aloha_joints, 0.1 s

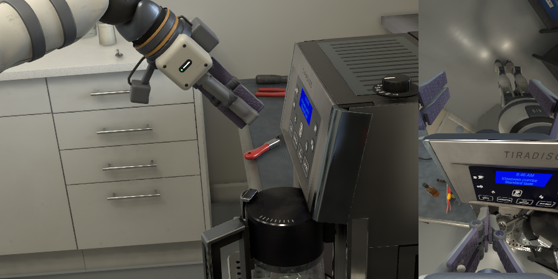R joints 153 -21 -23 53 10 -61 37, 572 -215 320, 57 -35 -74, -59 -80 -8, 0. L joints 159 38 60 88 -45 -105 43, 328 221 285, 0 0 -100, 0 -100 0, 120. Torso joints 443. Camera 1 -724 607, 64 66 -39, 69 -72 -7
[2.770, 0.661, 1.049, 1.530, -0.782, -1.833, 0.752, 1.00, 2.663, -0.362, -0.405, 0.931, 0.174, -1.060, 0.649, 0.00, 0.443]

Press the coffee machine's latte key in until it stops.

[2.775, 0.661, 1.050, 1.531, -0.781, -1.835, 0.754, 1.00, 2.588, -0.298, -0.326, 0.893, 0.050, -0.998, 0.715, 0.00, 0.442]
